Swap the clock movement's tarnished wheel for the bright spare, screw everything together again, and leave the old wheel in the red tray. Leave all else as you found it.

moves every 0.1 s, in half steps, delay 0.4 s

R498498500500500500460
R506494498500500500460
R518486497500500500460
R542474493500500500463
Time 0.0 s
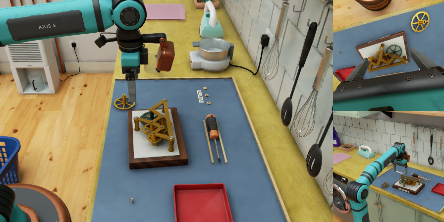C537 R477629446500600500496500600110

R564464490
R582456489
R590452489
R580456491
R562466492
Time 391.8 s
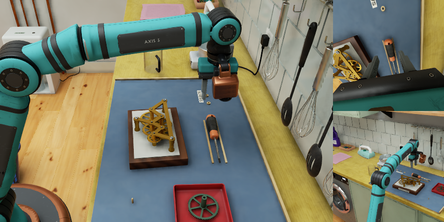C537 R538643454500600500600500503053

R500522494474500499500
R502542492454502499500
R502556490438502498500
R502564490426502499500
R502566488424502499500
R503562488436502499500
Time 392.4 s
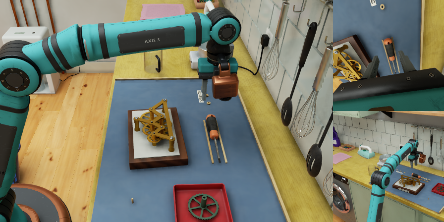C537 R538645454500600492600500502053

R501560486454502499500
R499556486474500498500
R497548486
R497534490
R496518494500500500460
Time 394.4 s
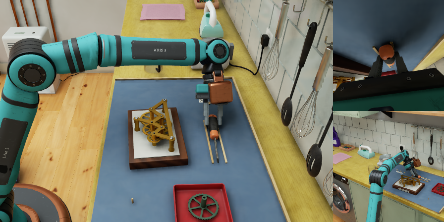C537 R539667450500581441600500501032

R481368483519508491500
R470374472531514484500
R456386457545522477500
R444398446559530470500
R435408441570536463500
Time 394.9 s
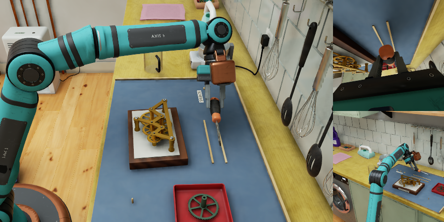C537 R539644450501582443600499499032

R433414437575538460500
R433416435576542458500
R432418434578546456500
R433418430581550454500
R430420429584552453500
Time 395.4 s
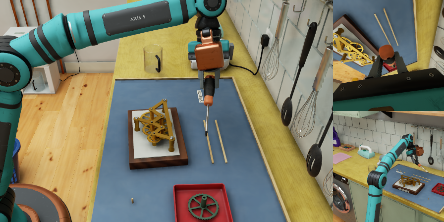C537 R529623441510596475596484478032

R432424427583554455500
R436434428578552456500
R448464439564546465500
R460496454549536472500
R477526473530522483500
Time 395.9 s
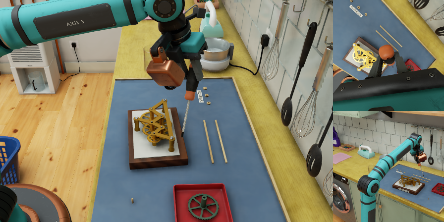C537 R516607427541589522576481437032

R486540488
R493532496
hold
hold
hold
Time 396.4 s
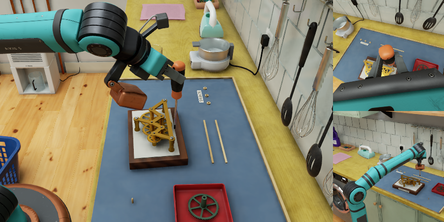C537 R507602416565565538553496415032

hold
hold
hold
R498498504
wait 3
R497496501
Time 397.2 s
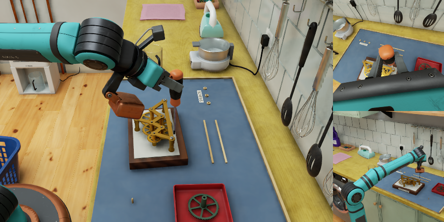C537 R507607416566564538552497415032

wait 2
R491504500
R487512498
R487518498
R489518499
R494516499500498500500
R496512500
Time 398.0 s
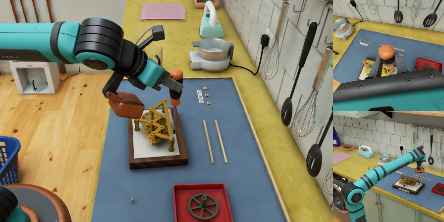C537 R506607416566564538552497415032

R497506501
hold
R499504502
hold
hold
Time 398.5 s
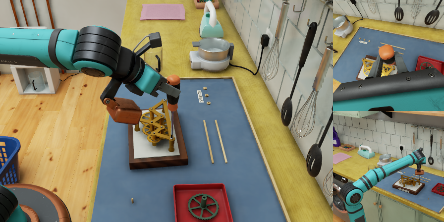C537 R505610416566564539553497415032

R500502500500504500500
R500502500500510500500
R500502500500518500500
R499502502500524500500
R499500502500528500500
R499500502500530500500
R500500500500532500500
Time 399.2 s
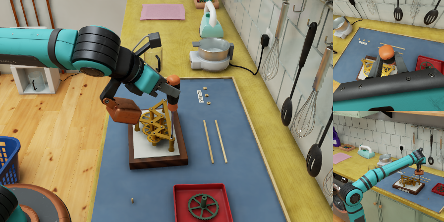C537 R505610416567564537551497414032

R498500499500534500500
R498500499500536500500
R498500500500536500500
R498500500500536500500
R498500498502534500500
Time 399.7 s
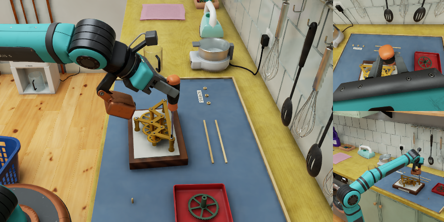C537 R505610416574564522530497405032

R498500498502526500500
hold
hold
hold
hold
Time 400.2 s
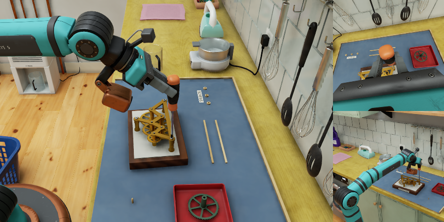C537 R505610416577563504508497400032

R500490500
R500482500500500502500
R506474498500498502500
R508466498500494498500
R506476498
R506488498500494498500
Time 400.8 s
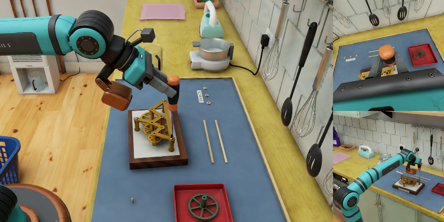C537 R506610416576564503506497400032

hold
R498498500
hold
hold
R488492510500494500500
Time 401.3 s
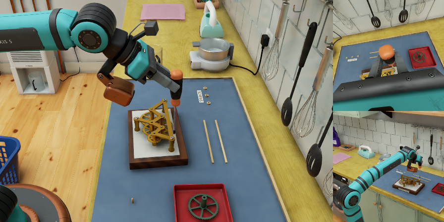C537 R507606415577564505509497400032

R474484520500486500500
R452482542500470500500
R431486558500458500500
R415492575500446500500
R407494581500440500500
R406498581500440500500
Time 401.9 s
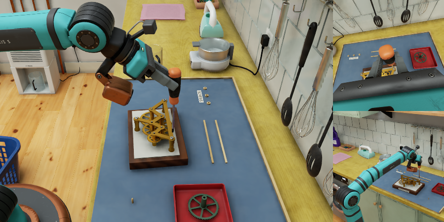C537 R504605418576564510516497401032

R413502576502444501500
R430508558502456501500
R451512541502468501500
R474512522500482500500
hold
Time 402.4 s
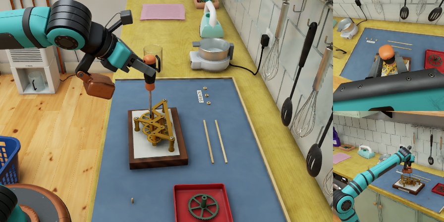C537 R486604434567564538552497415032

hold
hold
hold
R492504497
R486510495
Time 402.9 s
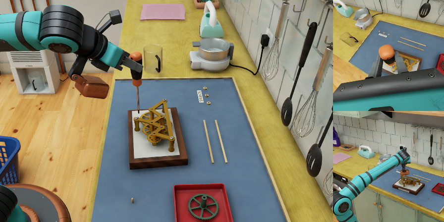C537 R480606439560564548564497423032

R486516495500502500500
R489516498
R494516498
R497514501
R497508501500504500500
R497502501500510500500
R498500499500520500500
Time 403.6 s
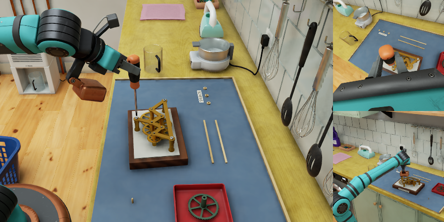C537 R479609438561564547563497422032

R498502499500526500500
R498502499500532500500
R498502499499536502500
R498502499499540502500
R498502499499540502500
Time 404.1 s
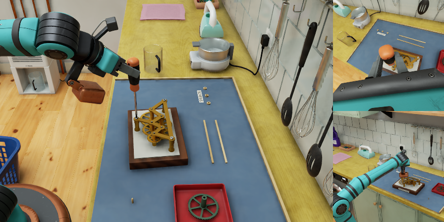C537 R479610438564564543558497418032

R498502499501540503500
R499502498501538502500
R499502498501528502500
hold
hold
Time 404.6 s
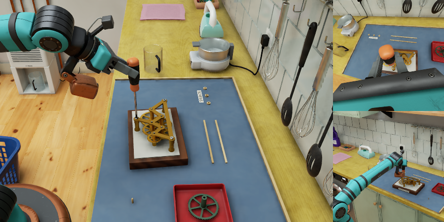C537 R479610438573563525535496406032

hold
hold
R500492500
R500482500
R506474499500498502500
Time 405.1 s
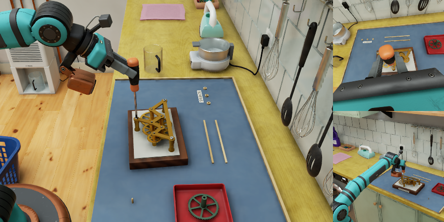C537 R479610438576563515522497402032

R508466497500494498500
R506472497
hold
hold
hold
hold
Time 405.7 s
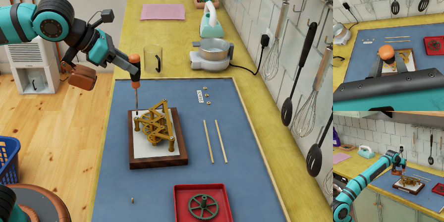C537 R480607438575564516524497403032

R506490511500488500500
R517484525500476500500
R535484546500454500500
R551490563500438500500
R561492576500424500500
R565496584502418501500
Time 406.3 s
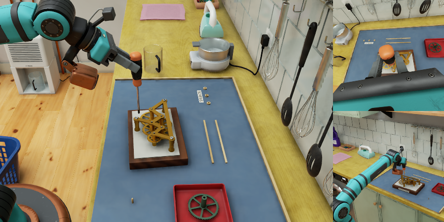C537 R481605439574564520529497404032

R566498584502416501500
R562500581503420499500
R549506567501434498500
R534512547501452499500
R515510526502472499500
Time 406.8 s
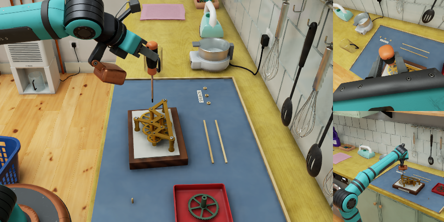C537 R492604452558565549567497425032

hold
hold
hold
hold
hold
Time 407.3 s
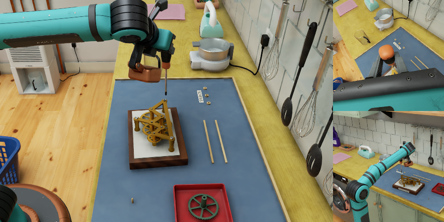C537 R501606463535564569590497456032

hold
R493504497500502500500
R490512492
R489516493
R491518494500502500500
R493516497
R496512498
R497508499500506500500
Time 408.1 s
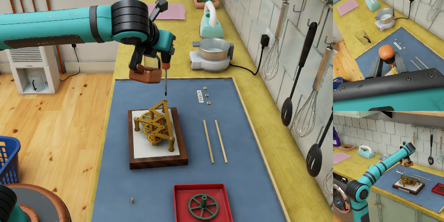C537 R500608463535564568590497456032

R498502501500512500500
R498502501500520500500
R498502501500526500500
R500502500500532500500
R500502500500536500500
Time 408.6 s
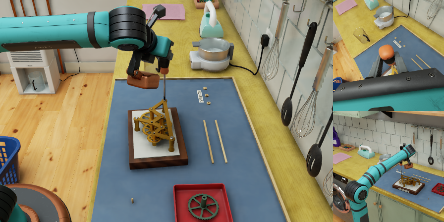C537 R500610462537564568589497454032

R500500500500540503500
R500500500500540503500
R499500499500542503500
R498500499502542501500
R498502499500542503500
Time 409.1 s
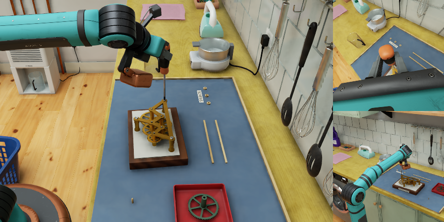C537 R500610462550563559578497438032

R498502499501540503500
R498502499501528503500
hold
hold
hold
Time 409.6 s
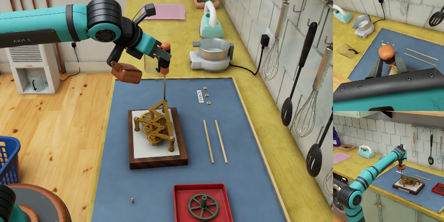C537 R500610462564563543558497418032

hold
R498492499
R498482499
R504474500499498502500
R508466502500494500500
R506470501502494496500
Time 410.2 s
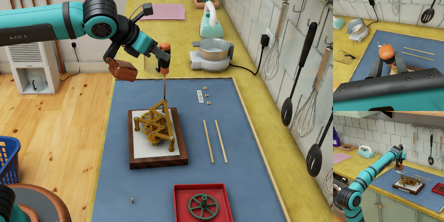C537 R500610462568563538551497414032

hold
hold
hold
hold
hold
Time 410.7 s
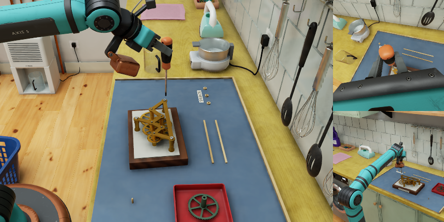C537 R501606463566564539553497415032

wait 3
R496480498
R499462497497498501500
R507454495489494504500
R519462494476486508500
R537494490453474517500
R553528486435462524500
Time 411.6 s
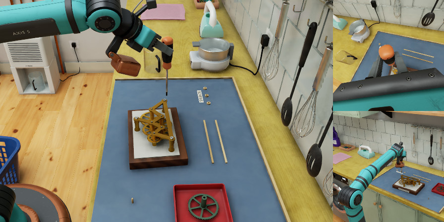C537 R501604462566564539553497415032

R568556480418454532500
R577572478410448537500
R580580475405446542500
R582584472404446546500
R582590468406450550500
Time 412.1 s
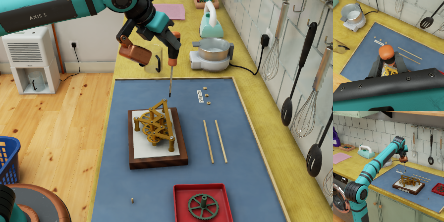C537 R509604460551582526569479431032

R583592469407452552500
R579598470414458551500
R573602476424462549500
R557614479441472539500
R538622486458480528500
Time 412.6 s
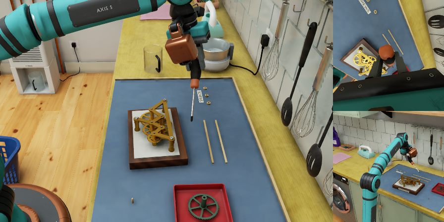C537 R526622454520596478595476480032

R519630491475490514500
R507630495
R500618498
R500600498
R498572500
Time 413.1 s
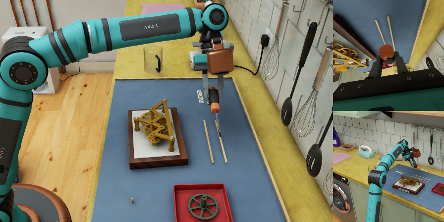C537 R538646450504582443600499505032

R498548498
R498524498
R498508498
hold
hold
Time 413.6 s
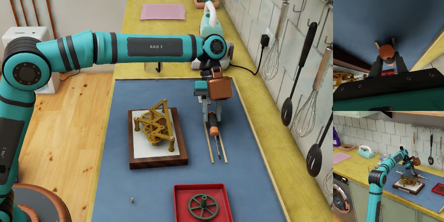C537 R538666450503581442600499505032

R498498500500500502519
hold
hold
R498498498
R498494498
R498480502
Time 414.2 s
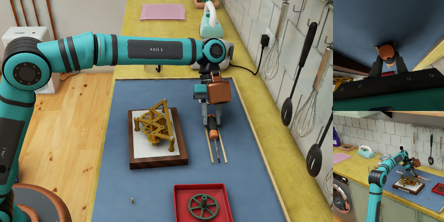C537 R538667450503581442600500505047

R498458504502500498540
R498428504502500498540
R496400500502500498540
R491380495510500501536
R481368490520500502500
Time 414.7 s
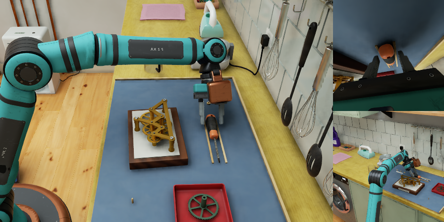C537 R538665451503581442600500505052

R463370485540500503500
R449376486558500503500
R439386487570500502500
R437398489574500504500
R446418493564500504500
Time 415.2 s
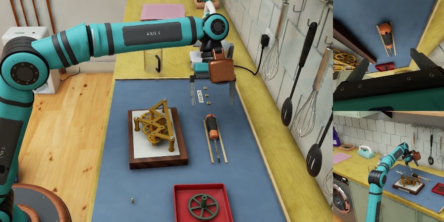C537 R536642450502587450600500505110

R460438495550500504500
R476464496530500502500
hold
hold
hold
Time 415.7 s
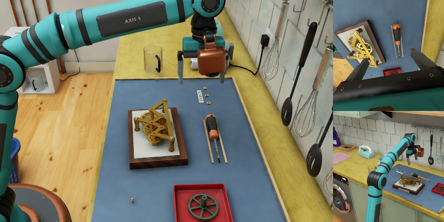C537 R525623448500600494600500505110

hold
hold
hold
hold
hold
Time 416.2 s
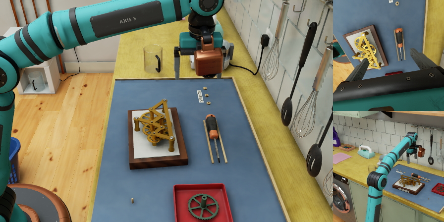C537 R524621448500600500600500505110

hold
hold
hold
hold
hold
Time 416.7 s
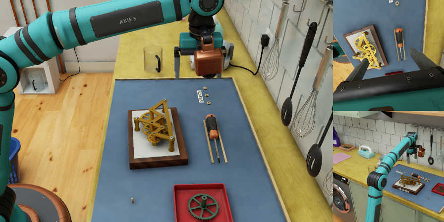C537 R524621448500600500600500505110

done
